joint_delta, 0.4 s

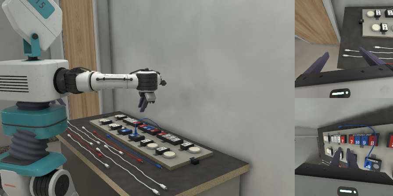R joints 97 87 -101 104 112 -52 56, 493 -361 163, 44 46 -77, -58 -51 -64, 23. L joints 107 66 -116 114 74 -46 33, 541 258 143, 53 -23 -82, -39 -92 0, 128. Torso joints 360. Base. Camera -961 -937 554, 92 34 -21, 34 -94 -3

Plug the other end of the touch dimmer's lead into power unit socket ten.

R526421444410578543609500 L501500499500501500499500
